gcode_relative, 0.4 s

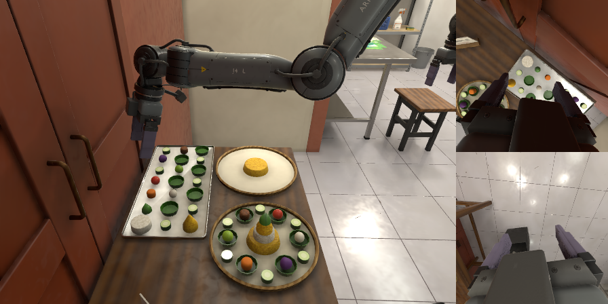R 418 -348 1053, 0 0 -100, 0 -100 0, 94. L 211 770 1057, -12 28 -95, 97 23 -6, 94. Base. Camera -469 709 1462, 81 -20 -55, -24 -97 0

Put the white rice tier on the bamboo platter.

T2 G91 G1 X-38.1 Y34.5 Z21.8 A2.6 B-2.3 C7.0 S94.0
